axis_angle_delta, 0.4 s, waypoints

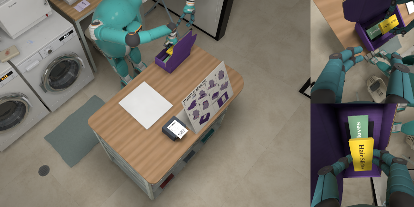R 436 87 994, 0 8 -100, -100 5 0, 44, tips 0 -31 145, 12 30 146, -12 31 146. L 424 286 1073, 18 -43 -89, -61 -75 24, 68, tips 0 80 144, 12 -7 145, -12 -4 143. Base. Camera 1205 -1013 2575, -32 36 -87, 79 62 -4

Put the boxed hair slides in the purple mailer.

right position: 0.6 0.0 -4.6; gripper: 2.9; thumb: 0.0 1.6 -0.5; index: 0.0 -1.4 -0.3; middle: 0.0 -1.4 -0.3
left position: 0.0 0.0 0.0; gripper: 6.8; thumb: 0.0 0.0 0.0; index: 0.0 0.0 0.0; middle: 0.0 0.0 0.0
base: 0.0 0.0 0.0
